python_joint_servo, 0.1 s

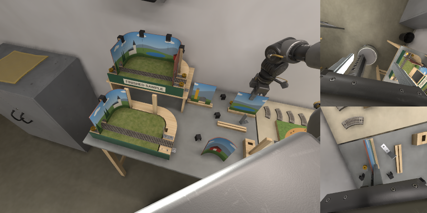R joints 87 68 -121 59 -59 16 36, 431 -695 147, 0 0 -100, -77 64 0, 3. L joints 164 59 -134 135 -84 39 -150, 331 400 498, 0 -1 -100, 82 -57 0, 110. Torso joints 928. Base. Head -23 52. Camera 119 -30 767, 57 -24 -79, -39 -92 0
right.servo_j([1.510, 1.181, -2.115, 1.037, -1.026, 0.271, 0.632])
right.gripper.move(0.003)
left.servo_j([2.857, 1.024, -2.340, 2.361, -1.464, 0.685, -2.624])
left.gripper.move(0.110)
torso.move(0.928)
base.move(0.000, 0.000, 0.000)
head.move(-0.403, 0.907)

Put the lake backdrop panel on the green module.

right.servo_j([1.520, 1.183, -2.115, 1.041, -1.035, 0.269, 0.630])
right.gripper.move(0.000)
head.move(-0.401, 0.907)
